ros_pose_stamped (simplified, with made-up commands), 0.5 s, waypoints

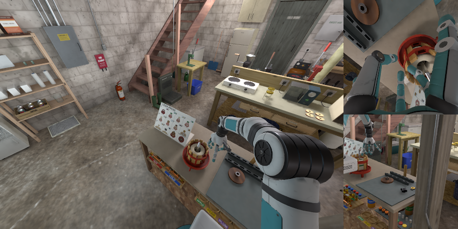R 561 311 238, 0 -1 -100, -2 100 -1, 34, tips 0 -25 146, 106 -34 135, 15 20 146, -15 21 146, -108 -35 134. Base. Camera 6 245 954, 57 49 -66, 65 -76 0
pose: {position: {x: 0.5612, y: 0.3107, z: 0.2385}, orientation: {x: 0.009, y: -1.000, z: 0.006, w: 0.001}}
gripper: {position: 0.0344}
thumb: {thumb_x: 0.0000, thumb_y: -0.0253, thumb_z: 0.1463}
index: {index_x: 0.1055, index_y: -0.0342, index_z: 0.1352}
middle: {middle_x: 0.0145, middle_y: 0.0204, middle_z: 0.1460}
ring: {ring_x: -0.0148, ring_y: 0.0205, ring_z: 0.1462}
little: {little_x: -0.1078, little_y: -0.0353, little_z: 0.1338}
base: {forward: 0.0000, left: 0.0000, turn_left: 0.000}

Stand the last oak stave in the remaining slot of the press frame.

pose: {position: {x: 0.6548, y: 0.1939, z: 0.2383}, orientation: {x: -0.265, y: -0.964, z: 0.002, w: 0.003}}
gripper: {position: 0.0355}
thumb: {thumb_x: 0.0000, thumb_y: -0.0256, thumb_z: 0.1463}
index: {index_x: 0.1120, index_y: -0.0366, index_z: 0.1292}
middle: {middle_x: 0.0147, middle_y: 0.0209, middle_z: 0.1460}
ring: {ring_x: -0.0153, ring_y: 0.0208, ring_z: 0.1463}
little: {little_x: -0.1132, little_y: -0.0370, little_z: 0.1292}
base: {forward: -0.0002, left: -0.0004, turn_left: 0.000}
